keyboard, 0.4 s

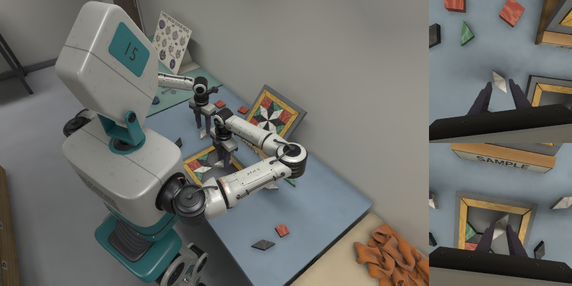R 22 868 680, 0 100 0, 58 0 -81, 33. L -73 880 904, 0 100 0, 77 0 -63, 48. Camera 927, -2 74 67, 100 2 0

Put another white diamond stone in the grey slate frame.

R> a4 f5 w2 e1 x6
